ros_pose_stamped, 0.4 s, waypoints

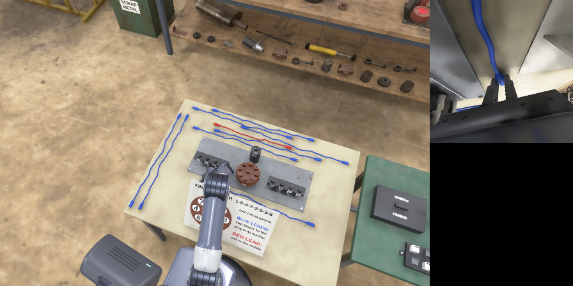R 504 225 17, -16 56 -81, -96 -28 0, 16. Base. Camera -7 -110 1529, 44 21 -87, 38 -93 -3
pose: {position: {x: 0.5040, y: 0.2246, z: 0.0168}, orientation: {x: -0.761, y: 0.572, z: 0.246, w: 0.184}}
gripper: {position: 0.0156}
base: {forward: 0.0000, left: 0.0000, turn_left: 0.000}

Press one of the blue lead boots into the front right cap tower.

pose: {position: {x: 0.5055, y: 0.2224, z: 0.0360}, orientation: {x: -0.760, y: 0.571, z: 0.250, w: 0.184}}
gripper: {position: 0.0000}
base: {forward: 0.0000, left: -0.0006, turn_left: 0.000}
